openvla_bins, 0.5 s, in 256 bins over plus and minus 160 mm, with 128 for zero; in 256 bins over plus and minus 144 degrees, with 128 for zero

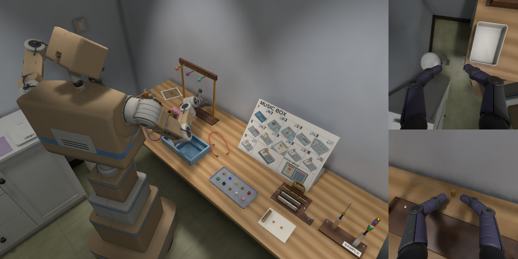R 71 -175 1671, 40 -8 91, 88 30 -36, 27, tips 0 -22 146, 0 21 147. L -597 -262 1647, 12 47 87, 84 43 -34, 44, tips 0 30 146, 0 -30 146. Base. Camera 1069, -4 -73 -69

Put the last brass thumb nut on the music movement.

138 126 152 128 128 128 54 128 128 128 128 128 128 128 128 128 128 128 128 88 128 128 128 128 128 128 128 128 128
